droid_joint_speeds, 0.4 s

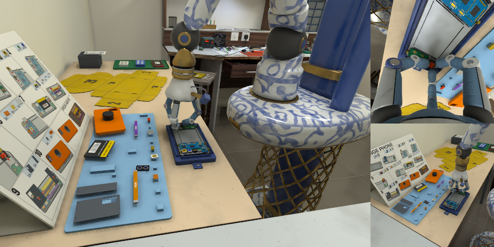R joints -24 25 -27 134 28 24 -18, 396 -3 29, 4 0 -100, 99 -15 4, 17, tips 0 -16 132, 15 8 133, -15 8 132. Torso joints 504. Base. Camera 616 563 360, -35 -81 -47, -93 37 5

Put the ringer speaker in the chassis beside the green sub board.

[0.04, 0.03, 0.04, 0.01, 0.03, -0.04, -0.03, 0.90, 0.000, -0.004, 0.004, 0.007, 0.002, 0.008, -0.005, 0.004, 0.005, 0.000, 0.000, 0.000, 0.000]
